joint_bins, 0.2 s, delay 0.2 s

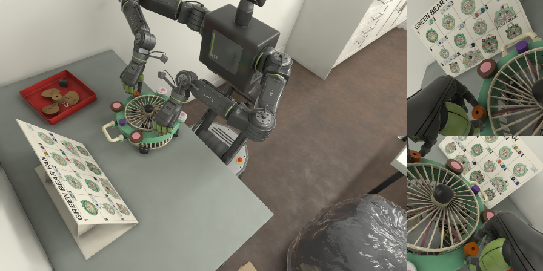R joints 110 56 -111 127 64 -62 65, 445 -176 133, -2 -2 -100, 97 24 -2, 10, tips 15 29 125, 15 64 126, 6 43 74, -10 40 66, -21 39 59. L joints 87 27 -84 111 52 -94 88, 490 50 136, 0 -1 -100, -99 -11 0, 9, tips 14 -32 125, 15 -68 125, 6 -43 74, -9 -40 66, -21 -39 59. Torso joints 361. Base. Camera 921 536 962, -50 -35 -79, -68 72 12

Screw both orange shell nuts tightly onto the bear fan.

133 102 128 127 130 78 210 0 128 132 126 128 124 126 128 128 125 128 128 125 128 128 126 127 147 134 128 150 175 49 0 128 128 128 128 128 128 128 128 127 128 128 127 128 127 127 122 128 128 128
